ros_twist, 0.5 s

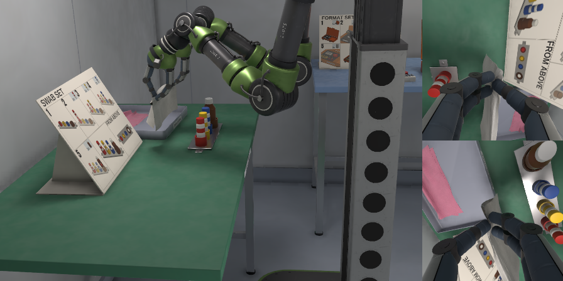R 509 -226 197, 20 -6 -98, -93 30 -21, 0, tips 0 -11 145, 12 3 147, -12 5 147. L 524 -31 197, 21 -2 -98, 98 -7 21, 0, tips 0 7 146, 12 -6 147, -12 -6 147. Base. Camera 131 1524 595, 14 -93 -33, -99 -13 -4

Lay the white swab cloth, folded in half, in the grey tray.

right_twist: {linear: {x: 0.000, y: -0.002, z: -0.001}, angular: {x: 0.00, y: 0.00, z: 0.00}}
right_gripper: {position: 0.000}
right_thumb: {thumb_x: 0.000, thumb_y: 0.000, thumb_z: 0.000}
right_index: {index_x: 0.000, index_y: 0.000, index_z: 0.000}
right_middle: {middle_x: 0.000, middle_y: 0.000, middle_z: 0.000}
left_twist: {linear: {x: 0.000, y: -0.002, z: 0.000}, angular: {x: 0.00, y: 0.00, z: 0.00}}
left_gripper: {position: 0.001}
left_thumb: {thumb_x: 0.000, thumb_y: 0.000, thumb_z: 0.000}
left_index: {index_x: 0.000, index_y: 0.000, index_z: 0.000}
left_middle: {middle_x: 0.000, middle_y: 0.000, middle_z: 0.000}
cmd_vel: {linear: {x: 0.009, y: -0.257}, angular: {z: -0.010}}
